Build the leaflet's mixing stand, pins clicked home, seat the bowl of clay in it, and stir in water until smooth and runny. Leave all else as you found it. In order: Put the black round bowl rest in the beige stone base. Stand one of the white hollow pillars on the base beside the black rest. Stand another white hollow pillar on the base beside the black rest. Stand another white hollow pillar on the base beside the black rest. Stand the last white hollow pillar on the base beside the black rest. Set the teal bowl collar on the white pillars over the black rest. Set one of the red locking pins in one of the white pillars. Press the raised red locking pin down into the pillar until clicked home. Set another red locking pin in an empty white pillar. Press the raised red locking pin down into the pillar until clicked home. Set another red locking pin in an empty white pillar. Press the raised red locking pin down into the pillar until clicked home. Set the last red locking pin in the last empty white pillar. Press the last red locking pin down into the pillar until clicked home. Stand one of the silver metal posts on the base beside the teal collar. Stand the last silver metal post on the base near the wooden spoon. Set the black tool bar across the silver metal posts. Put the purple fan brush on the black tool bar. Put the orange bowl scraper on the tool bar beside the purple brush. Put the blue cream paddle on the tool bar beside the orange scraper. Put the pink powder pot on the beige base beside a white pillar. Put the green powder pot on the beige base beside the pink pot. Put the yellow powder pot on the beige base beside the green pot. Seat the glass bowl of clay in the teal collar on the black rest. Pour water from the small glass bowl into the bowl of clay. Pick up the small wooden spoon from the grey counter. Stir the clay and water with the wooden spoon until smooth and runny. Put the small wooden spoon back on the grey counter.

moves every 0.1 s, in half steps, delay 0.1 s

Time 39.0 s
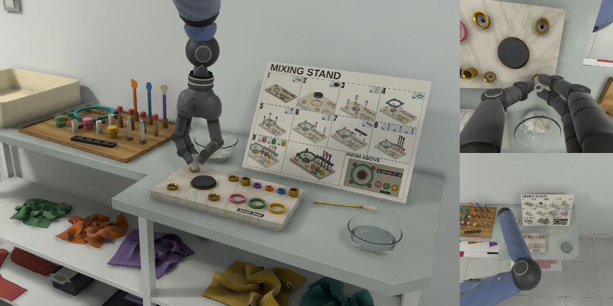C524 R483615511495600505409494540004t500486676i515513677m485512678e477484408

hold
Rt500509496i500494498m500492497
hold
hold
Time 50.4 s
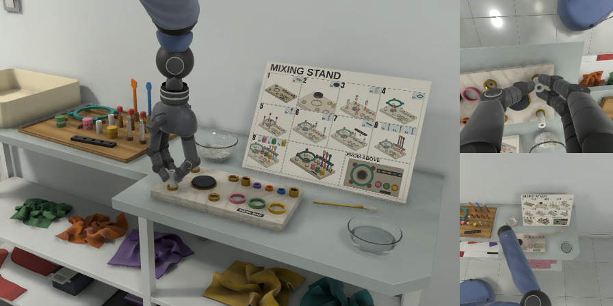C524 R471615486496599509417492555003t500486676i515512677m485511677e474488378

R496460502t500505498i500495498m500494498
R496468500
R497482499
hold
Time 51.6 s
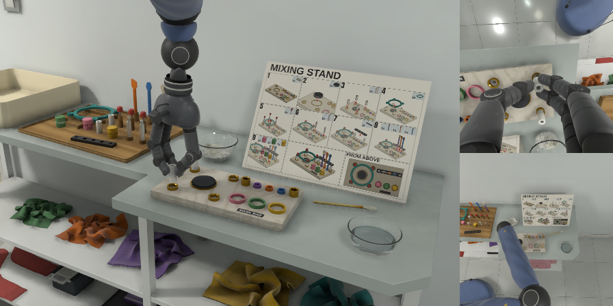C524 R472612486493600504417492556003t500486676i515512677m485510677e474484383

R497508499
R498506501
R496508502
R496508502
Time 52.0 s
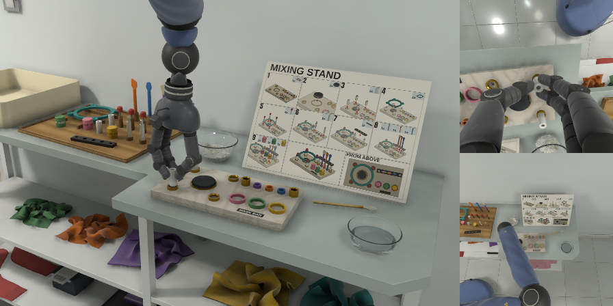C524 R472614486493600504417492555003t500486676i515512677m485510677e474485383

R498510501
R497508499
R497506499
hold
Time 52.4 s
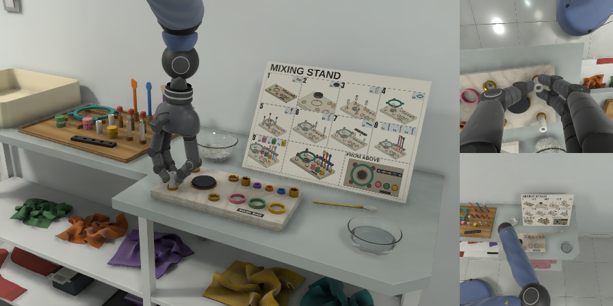C524 R471616486493600504417492555003t500486676i515512677m485510677e475487384

hold
Rt500505498i500496499m500495498
Rt500502499i500499499m500498499
Rt500499500i500501500m500501500
Rt500498500i500502500m500502500
Rt500497500i500503500m500503500
Rt500495500i500504500m500505500
Rt500494500i500508500m500510500
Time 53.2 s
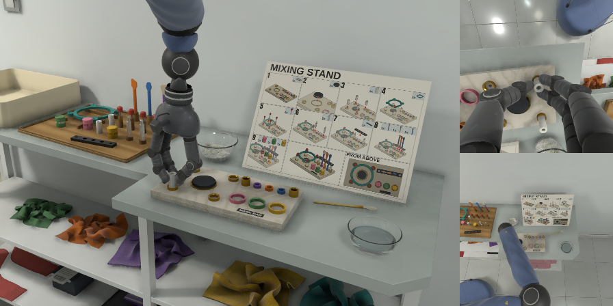C524 R472616486493600504417492555009t500483676i515515677m485513677e475487384

Ri500508500m500511500
Rm500507501
Ri500502501m500502501
R496492502
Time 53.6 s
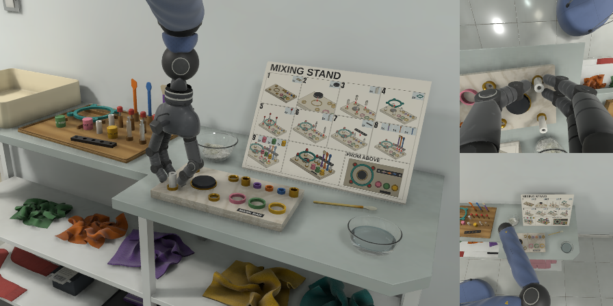C524 R472617486493600504417492555023t500478676i515523677m485523678e475487384

R496476502
R495458504i500499500m500499500e496480497
R482446524500504500500e499474516
R468446550500508500500e503474540
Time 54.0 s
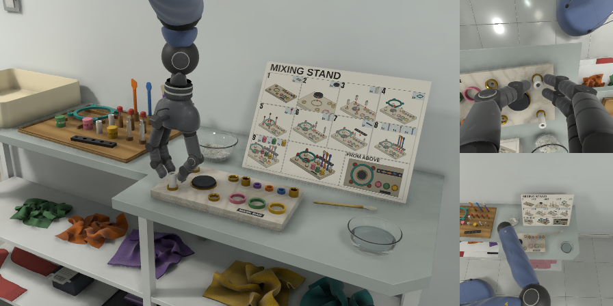C524 R471613487494600504417492555022t500478676i515522678m485522678e474485383

R452460582500510500500e509480571
R442472602500514500500e510486597
R435478612500516500500e508490611
R433478613500516500500e504492613
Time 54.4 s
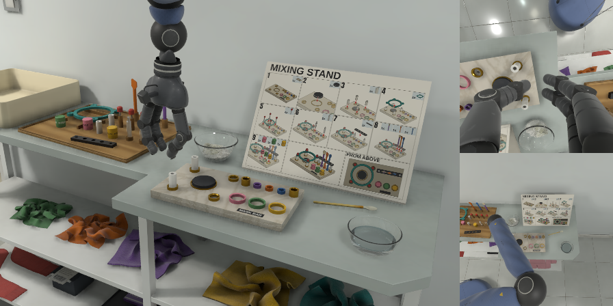C524 R463604502494600505421492561022t500478676i515522678m485522678e476479397

R433480611500514500500e500494613
R432482609500514500500e495496613
R433482611502516499500e491500612
R433486613502516499500e486502612
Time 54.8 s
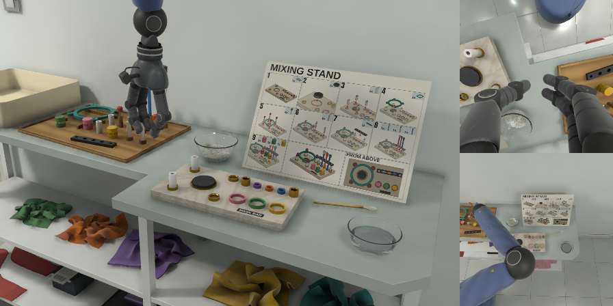C524 R448600528495600504430493571022t500478676i515522678m485522678e475477428

R433490613502516499500e481506615
R433492613502516499500e475506616
R433494613502516499500e471510613
R433498611502514499500e468514610
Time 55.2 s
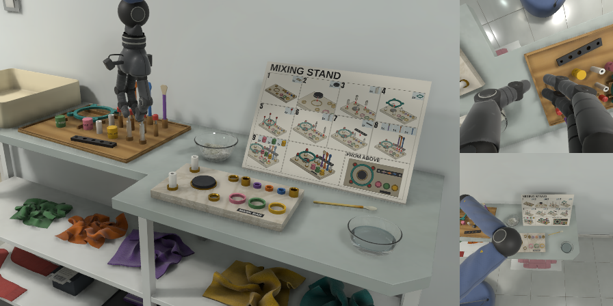C524 R436599549495600505437493578022t500478676i515522678m485522678e471477447

R433500611502514499500e461516611
R433502613502516499500e455518612
R432504614502516499500e451522609
R433506611502514499500e446522607
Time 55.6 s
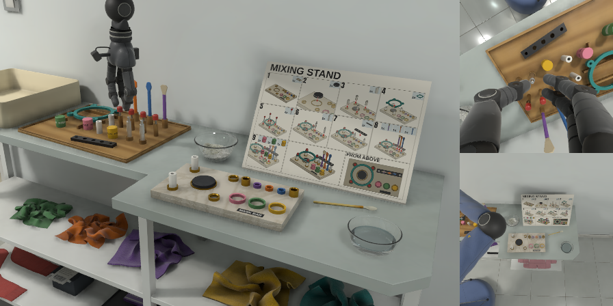C524 R421599575496600505448493585022t500478676i515522678m485522678e460480478

R440512599502514499500e447524595
R449518584502512499500e453528579
R468528550502508499500e472530548
R485532520
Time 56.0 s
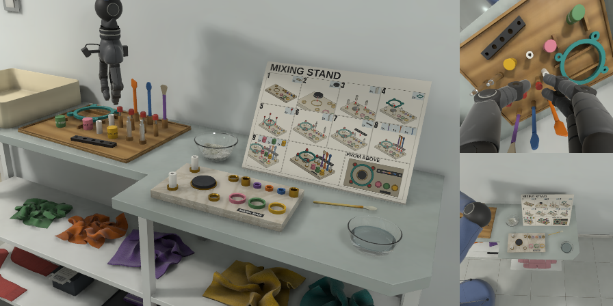C524 R410603595497600505455494589022t500478676i515522678m485522678e451484495

R497520504
hold
R497498499
hold
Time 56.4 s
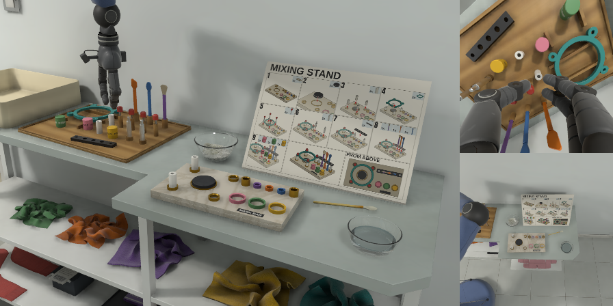C524 R410607596497600506456493590022t500478676i515522678m485522678e450486495

hold
hold
hold
R499500498
hold
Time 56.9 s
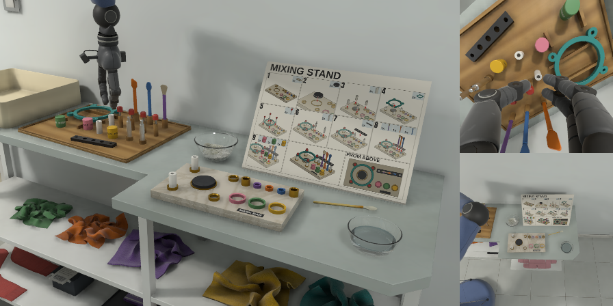C524 R409607596497600506456493590022t500478676i515522678m485522678e451486495

hold
hold
R493506499
R490516498
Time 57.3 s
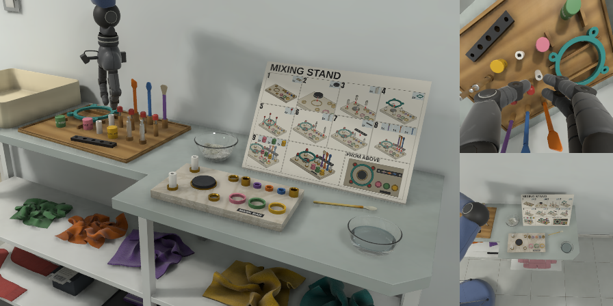C524 R409607596497600506456493590022t500478676i515522678m485522678e451487495

R490520498
R493518499
R494524501
R496534500
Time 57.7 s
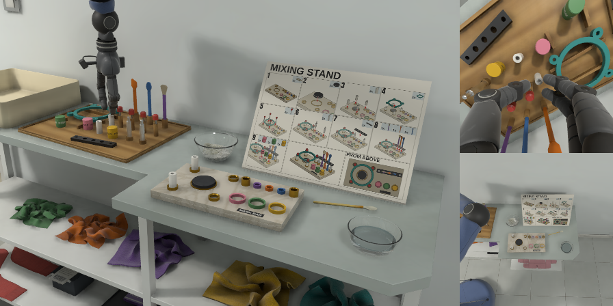C524 R408612596497600506456493590022t500478676i515522678m485522678e450490496

R496536502
R496530502
R496516502
hold
